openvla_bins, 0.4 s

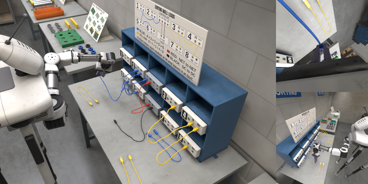R -284 -131 1720, -47 40 79, -88 -13 -45, 11. Base. Camera 1173, 0 -78 -62

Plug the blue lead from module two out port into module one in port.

146 103 125 115 149 209 0 128 128 128
